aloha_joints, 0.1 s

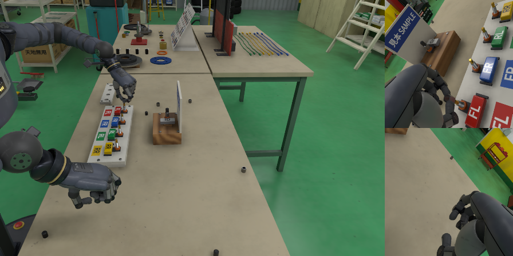R joints 95 107 -99 126 82 -48 6, 399 -419 124, 6 1 -100, 96 26 6, 15, tips 17 26 106, 17 68 108, 7 44 74, -10 40 66, -21 39 59. L joints 69 65 -78 118 77 -47 3, 482 184 74, 3 -4 -100, -64 77 -5, 3, tips 18 -33 106, 18 -58 108, 7 -45 63, -10 -42 56, -22 -42 51. Torso joints 654. Base. Camera 475 -926 621, 22 82 -52, 97 -24 3
[1.201, 1.137, -1.370, 2.066, 1.337, -0.826, 0.056, 0.03, 0.018, -0.033, 0.106, 0.018, -0.058, 0.108, 0.007, -0.045, 0.063, -0.010, -0.042, 0.056, -0.022, -0.042, 0.051, 1.660, 1.873, -1.720, 2.207, 1.437, -0.831, 0.105, 0.15, 0.017, 0.026, 0.106, 0.017, 0.068, 0.108, 0.007, 0.044, 0.074, -0.010, 0.040, 0.066, -0.021, 0.039, 0.059, 0.654, 0.000, 0.000, 0.000]

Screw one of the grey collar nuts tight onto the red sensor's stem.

[1.182, 1.135, -1.377, 2.063, 1.315, -0.808, 0.059, 0.00, 0.018, -0.037, 0.104, 0.020, -0.052, 0.104, 0.007, -0.045, 0.063, -0.011, -0.042, 0.056, -0.021, -0.042, 0.051, 1.661, 1.873, -1.720, 2.207, 1.437, -0.831, 0.105, 0.15, 0.017, 0.025, 0.107, 0.018, 0.067, 0.108, 0.007, 0.043, 0.073, -0.010, 0.040, 0.066, -0.021, 0.039, 0.059, 0.654, 0.000, 0.000, 0.000]
